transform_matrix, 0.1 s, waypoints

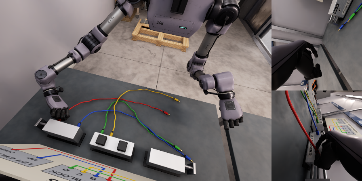R 610 -453 50, 71 9 -70, 14 96 26, 2, tips 11 34 108, 22 56 111, 5 46 63, -12 43 56, -28 40 51. L 433 384 164, 16 59 -79, -99 8 -14, 11, tips 16 -28 109, 23 -65 109, 5 -43 74, -11 -40 66, -27 -38 60. Base. Camera 780 -50 700, -60 -8 -79, -24 97 9
right matrix: -0.691 0.135 0.710 0.610 0.276 0.957 0.086 -0.453 -0.668 0.256 -0.699 0.050; gripper: 0.002; thumb: 0.011 0.034 0.108; index: 0.022 0.056 0.111; middle: 0.005 0.046 0.063; ring: -0.012 0.043 0.056; little: -0.028 0.040 0.051
left matrix: 0.016 -0.987 0.162 0.433 -0.801 0.084 0.593 0.384 -0.599 -0.139 -0.789 0.164; gripper: 0.011; thumb: 0.016 -0.028 0.109; index: 0.023 -0.065 0.109; middle: 0.005 -0.043 0.074; ring: -0.011 -0.040 0.066; little: -0.027 -0.038 0.060
base: 0.000 0.000 0.000

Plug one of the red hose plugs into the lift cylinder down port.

right matrix: -0.693 0.127 0.710 0.609 0.276 0.956 0.098 -0.452 -0.666 0.264 -0.697 0.048; index: 0.022 0.057 0.111; ring: -0.011 0.041 0.057; little: -0.027 0.039 0.052
left matrix: 0.012 -0.987 0.161 0.433 -0.801 0.087 0.592 0.383 -0.598 -0.136 -0.790 0.164; index: 0.022 -0.065 0.109; little: -0.027 -0.037 0.060
